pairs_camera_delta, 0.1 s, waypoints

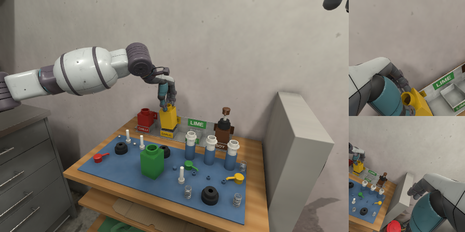R 175 -122 172, -3 90 44, 46 -38 80, 119, tips 21 -14 152, 30 130 154, 6 130 155. L -28 -49 810, 10 86 49, -41 49 -77, 32, tips 21 -31 153, 30 -83 154, 6 -84 154. Camera 472, 2 -90 -44

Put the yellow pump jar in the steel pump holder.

R: position x=+1 y=+0 z=+1 rotation rx=-0.1 ry=+0.0 rz=-0.1 thumb thumb_x=+0 thumb_y=+0 thumb_z=+0 index index_x=+0 index_y=+0 index_z=+0 | L: position x=+1 y=+3 z=+0 rotation rx=+0.2 ry=-1.0 rz=-1.3 grip=-14 thumb thumb_x=+2 thumb_y=-20 thumb_z=-5 index index_x=-1 index_y=+13 index_z=-4 middle middle_x=+0 middle_y=+6 middle_z=-2
